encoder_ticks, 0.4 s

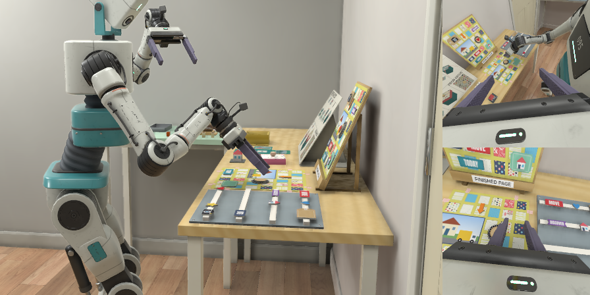R joints 28 27 -38 113 3 -94 57, 555 -223 861, 65 -21 -73, -31 -95 0, 44. L joints 66 65 -12 131 -58 88 2, 316 153 1199, 27 -71 -65, -94 -33 -2, 128. Torso joints 353. Base. Camera 110 -1852 1236, 18 97 -18, 98 -18 0
2369,2356,1610,3339,2081,975,2701,44,2796,2790,1914,3538,1392,3047,2068,128,353,0,0,2048

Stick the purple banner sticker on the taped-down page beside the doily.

2284,2511,1742,3371,2197,1083,2650,80,2796,2791,1914,3538,1392,3047,2068,128,353,0,0,2048
